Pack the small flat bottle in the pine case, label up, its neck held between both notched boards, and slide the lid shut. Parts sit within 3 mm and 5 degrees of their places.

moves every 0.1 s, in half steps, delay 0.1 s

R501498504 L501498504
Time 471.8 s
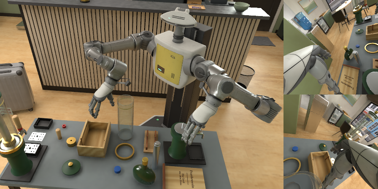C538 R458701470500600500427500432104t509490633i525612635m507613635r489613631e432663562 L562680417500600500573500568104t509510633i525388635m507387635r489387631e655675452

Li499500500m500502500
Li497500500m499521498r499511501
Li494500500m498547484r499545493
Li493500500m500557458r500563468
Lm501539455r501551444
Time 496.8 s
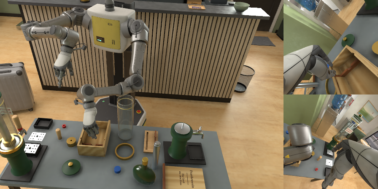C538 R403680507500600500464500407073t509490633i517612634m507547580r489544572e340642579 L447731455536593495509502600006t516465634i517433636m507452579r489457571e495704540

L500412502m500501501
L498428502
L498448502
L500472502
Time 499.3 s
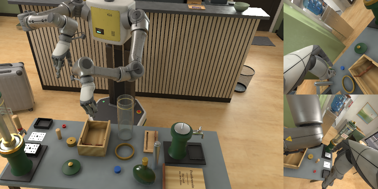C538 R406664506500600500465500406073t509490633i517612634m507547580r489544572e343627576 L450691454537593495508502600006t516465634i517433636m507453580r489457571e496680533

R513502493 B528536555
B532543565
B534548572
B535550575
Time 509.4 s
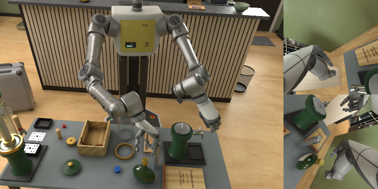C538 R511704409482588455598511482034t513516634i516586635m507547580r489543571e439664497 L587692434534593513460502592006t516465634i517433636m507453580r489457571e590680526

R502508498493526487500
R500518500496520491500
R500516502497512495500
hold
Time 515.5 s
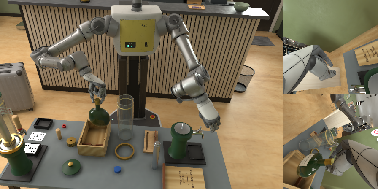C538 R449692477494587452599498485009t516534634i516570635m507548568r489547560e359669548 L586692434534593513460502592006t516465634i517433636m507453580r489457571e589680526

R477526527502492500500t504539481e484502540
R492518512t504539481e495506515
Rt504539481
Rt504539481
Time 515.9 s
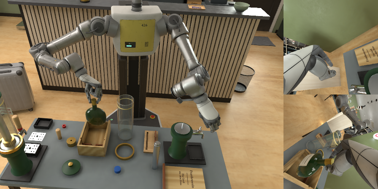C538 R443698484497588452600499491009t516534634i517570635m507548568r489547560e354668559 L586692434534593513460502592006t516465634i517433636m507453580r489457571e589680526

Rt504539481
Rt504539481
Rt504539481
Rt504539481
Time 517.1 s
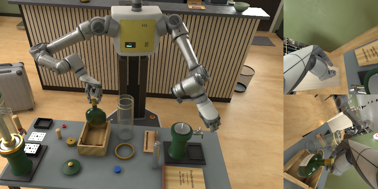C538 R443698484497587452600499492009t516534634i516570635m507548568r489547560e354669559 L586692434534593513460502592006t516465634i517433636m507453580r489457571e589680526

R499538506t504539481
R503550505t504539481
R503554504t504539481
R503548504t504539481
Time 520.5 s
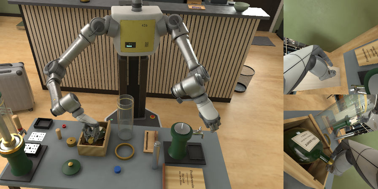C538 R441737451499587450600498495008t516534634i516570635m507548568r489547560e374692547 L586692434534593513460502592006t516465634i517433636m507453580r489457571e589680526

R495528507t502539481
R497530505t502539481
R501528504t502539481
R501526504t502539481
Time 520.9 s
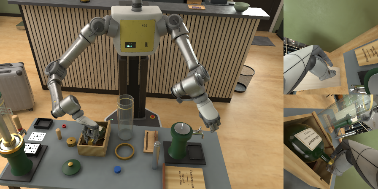C538 R440742451499587450600497493008t516534634i516570635m507548568r489547560e374694550 L586692434534593513460502592006t516465634i517433636m507453580r489457571e589680526

R503524504t502539481
R503522505t502539481
R505518505t502539481
R507514505t502539481
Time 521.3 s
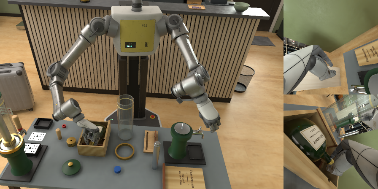C538 R440748451499587450600497493008t516534634i516569635m507548568r489547560e376697550 L586692434534593513460502592006t516465634i517433636m507453580r489457571e589680526

R507510503t502539481
R505510503t502539481
R503508504t502539481
R503506504t502539481
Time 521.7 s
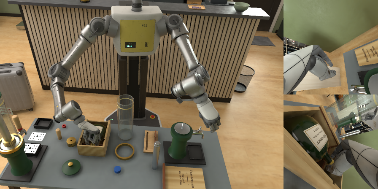C538 R441751451499587450600498494008t516534634i516569635m507548568r489547560e378698550 L586692434534593513460502592006t516465634i517433636m507453580r489457571e589680526

Rt501539481
R501500504t501539481
R501498504t501539481
Rt501539481
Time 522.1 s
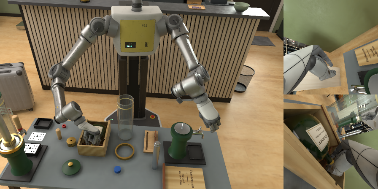C538 R441752451499587450600498494008t516534634i516569635m507548568r489547560e378699550 L586692434534593513460502592006t516465634i517433636m507453580r489457571e589680526

Rt501539481
Rt501539481
Rt501539481
R502496502t501539481
R502496500t501539481
Rt501539481
Rt501539481
Rt501539481
Rt501539481
Rt501539481
R500498500t501539481
Rt501539481
Rt501539481
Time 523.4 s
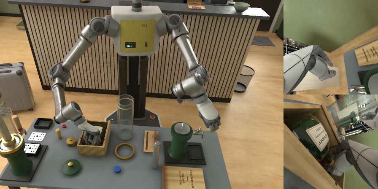C538 R441752451499587450600498494008t516534634i517569635m507548568r489547560e379699550 L586692434534593513460502592006t516465634i517433636m507453580r489457571e589680526

R502496498t501539481
Rt501539481
Rt501539481
Rt501539481
Rt501539481
Rt501539481
R500500500t499521493i503479493 Lt500503500i500497500
Rt500499500i500499500 Lt499506500i500494500
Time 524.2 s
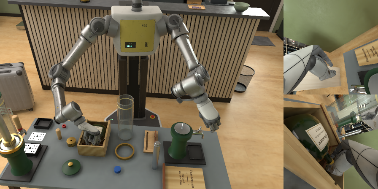C538 R441752450499587450600498494008t516534634i517569635m507548568r489547560e379699550 L586692434534593513460502592006t516465634i517433636m507453580r489457571e589680526

Ri500501500 Lt499508500i500492500
hold
Rt500500499i500500499
Ri500501500
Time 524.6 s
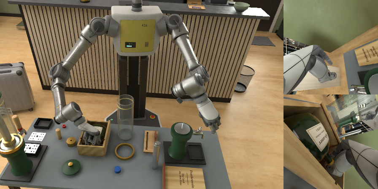C538 R441752450499586450600498494012t515532634i516572635m507548568r489547560e379699550 L586692434534593513460502592018t515473634i517425636m507453580r489457571e589680526

Rt499496500i500504500m500500501
Rt498489500i500510500m500499506r500498505
Rt498491500i500508500m500498508
Rt499495500i500504500m500499508r500499506
R501496504i500499501m500500506r500499506 L501494504497502496500
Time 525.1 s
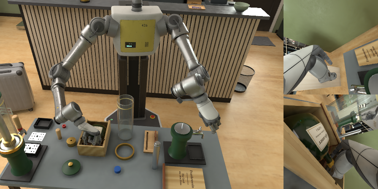C538 R441752450499586450600498493022t514524634i516579635m507547572r489546563e379699550 L586692434534593513460502592018t515473634i517425636m507453580r489457571e589680526

R502490508r500499505 L499484504492506491500
R502486510m500500502r500499504 L497474507487510486500
R502482510 L496464509482514481500
R502480510m500500501 L492460512479518478500
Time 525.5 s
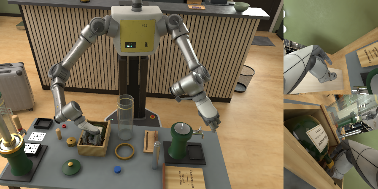C538 R441751451499586450600498493025t514522634i516580636m507547579r489544570e378698550 L586690434538592509463507593018t515473634i517425636m507453580r489457571e591681527

R502478512 L490460512477520476500
R503476516 L487460515475520479500
R502472518 L484460520476520480500
R500468520 L478462523476522480500
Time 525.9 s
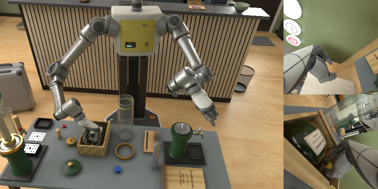C538 R441747453499586450600498493025t514522634i516579636m507547580r489544571e375696551 L584680436554583486480529594018t515474634i517425636m507453580r489457571e597683532

R500464522502500500500 L471466526476524482500
R500462522 L463474530474524485500
R502460522 L460484533475526487500e530516535
R499462525 L456494535475526487500e528518539
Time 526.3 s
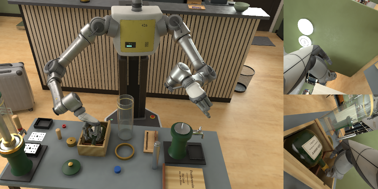C538 R441740457499587450600498493025t514522634i516579636m507547580r489544571e371693553 L578673440560571462501547588018t515474634i517425636m507453580r489457571e603686538

R493464526 L453504538475528489500e527522543
R485468528 L448514537476530491500
R479472529 L448520537478530494500
R475476529 L448528535481532496500
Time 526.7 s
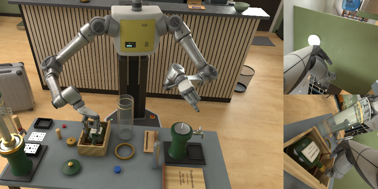C538 R440733462499587450600498493025t514522634i516579636m507547580r489544571e367689556 L569672445556558441519560578018t515474634i517425636m507453580r489457571e609691547

R475478529 L450536535483534495500
R473478530 L450544535485536497500e527518554
R473480530 L451548532488538500500
R471480528 L453552530494540499500
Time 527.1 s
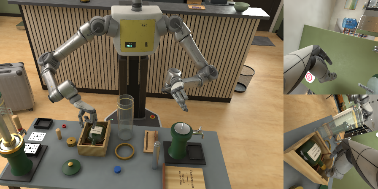C538 R434728468499587450600497493025t514522634i516579636m507547580r489544571e361684562 L556679453540546421541569560018t515474634i517425636m507453580r489457571e614696558

R471482528 L455558528498540498500
R469484527 L458562525504540499500
R469484527 L462564522508538498500e520498527
R469484527 L467562519511538496500e520490516
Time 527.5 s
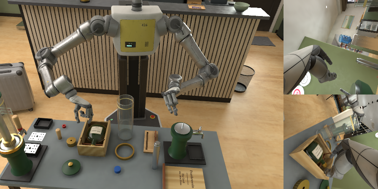C538 R428724474499587450600498493025t514522634i516579636m507547580r489544571e356680568 L544691458517544412556569545018t515474634i517425636m507453580r489457571e618698568

R471484528 L470562514513536493500e518486507
R471484528 L476560511516536491500e518480496
R469484529 L479558508518534488500e518472486
R469486529 L481556506520532488500e519462474
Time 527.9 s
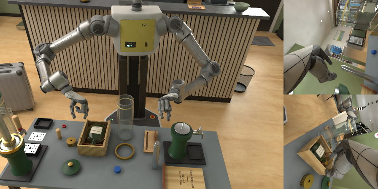C538 R421721479499587450600497493025t514522634i516579636m507547580r489544571e352676575 L536704462497551414570562534018t515474634i517425636m507453580r489457571e622696570

R469486529 L483554506520530486500
R467486527 L487552505521530483500
R467484527 L488550502520528480500
R469486527 L490546502520526478500
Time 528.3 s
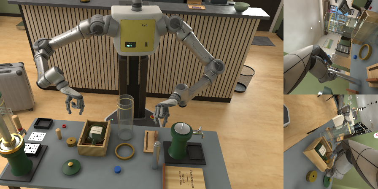C538 R414718485499587450600498493025t514522634i516579636m507547580r489544571e349671583 L532716463485563424583550525018t515474634i517425636m507453580r489457571e625688563

R469486527 L492546502520526478500
R469486529 L494544501520524476500
R471488528 L496542501517524474500
R472490524 L496540499517522474500
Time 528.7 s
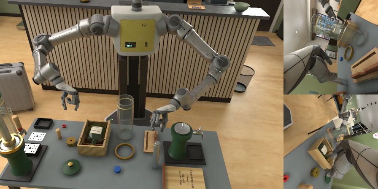C538 R407716490499587450600497493025t514522634i516579636m507547580r489544571e347668591 L529727464483575436593533514018t515474634i517425636m507453580r489457571e626673550

R476490521e499500527 L496542499517522472500
R479490519 L496538501517522472500
R483492516 L496536501515520472500
R486492513 L500532500511514475500
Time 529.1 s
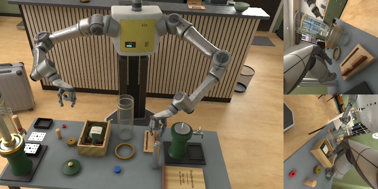C538 R402714495499587450600497493025t514522634i516579636m507547580r489544571e347667597 L529737464489585448599513501018t515474634i517425636m507453580r489457571e620658535

R490494512 L500530502507508484500
L500522502505504493500
R501496504 L501510504502502498500
hold
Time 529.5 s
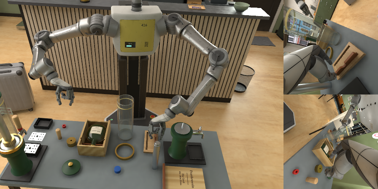C538 R399713497499587450600497493025t514522634i516579636m507547580r489544571e347666600 L529744464496588453600501494018t515474634i517425636m507453580r489457571e613652528

L500498502
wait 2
L502498502
L504500501
hold
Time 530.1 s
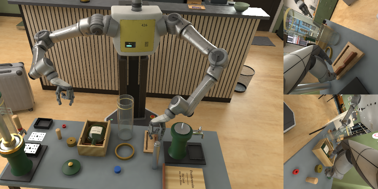C538 R399713497499587450600498493025t514522634i516579636m507547580r489544571e347666600 L529744464497588453600500493018t515474634i517425636m507453580r489457571e612652528

hold
hold
L500506502t501495500i500504500
L500516502t501493500i499505500
L500524502i499505500
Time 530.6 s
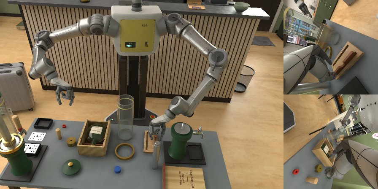C538 R399713497499587450600498493025t514522634i516579636m507547580r489544571e347666600 L529745464497588453600500494015t515471634i517427636m507453580r489457571e612653528

L502526502t501495500i500506500
L502524502t501496500i501506500
L501520504t501495500i501506500
L501516504t501495500i501506500
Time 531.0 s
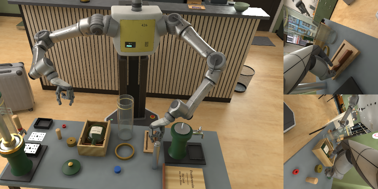C538 R399713497499587450600498493025t514522634i516579636m507547580r489544571e347666600 L529751464497588453600501493004t516464634i517434636m507453580r489457571e611658529

L502512502t501495500i501506500
Lt501496500i501506500
Lt500499499i500502499
Lt501492497i501510496m500500499r500500499
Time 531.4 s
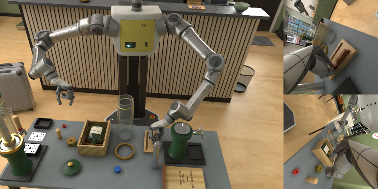C538 R399713497499587450600498493025t514522634i516579636m507547580r489544571e347666600 L529753464497588453600500493000t517460635i518439637m507453580r489457571e611661529

Lt502483494i503517493m500500496r500500497
L500498502t502478492i504521491
Lt502479492m500500497r500500497
R501494504i500497500 L500494502t502480492m500500497r500500497
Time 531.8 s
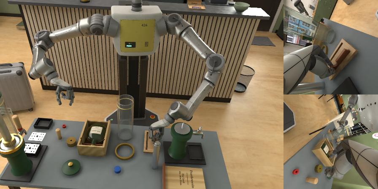C538 R399713497499587450600498493025t514522634i516579636m507547580r489544571e347666600 L529753464497588453600500493000t517459634i517440635m507453577r489457569e611661529

R503480504498496500500t501504501i500496500 L502480502t502480492m500500497r500500497
R505462503498492500500 L500460502t502480492m500500497r500500497
R513442503498486502500t500501500 L499434504501494504500t502480492m500500497r500499497
R522428506498482502500t500502500 L495412505502488508500t502480492m500500497r500499497
